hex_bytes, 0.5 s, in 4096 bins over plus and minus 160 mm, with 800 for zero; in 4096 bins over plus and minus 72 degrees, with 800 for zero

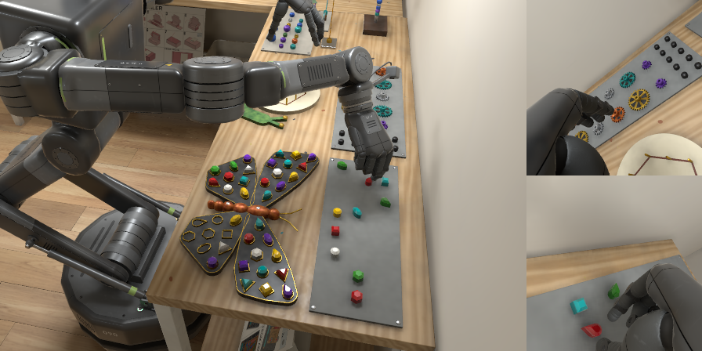R 227 640 680, -1 100 0, 44 0 -90, 10, tips 15 29 125, 15 64 125, 6 43 74, -10 40 66, -21 39 59. L 75 507 1014, 0 100 0, -98 0 20, 96, tips 15 12 123, 21 -106 124, 4 -106 125, -13 -107 122, -28 -104 102. Base. Camera 1467, 0 69 72, 100 0 0

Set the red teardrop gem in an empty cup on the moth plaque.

812807851800800800E5F8008008008008008008008008008008008008008008008048037FE800800800000800800800800800800800800800800800800800800800800800800
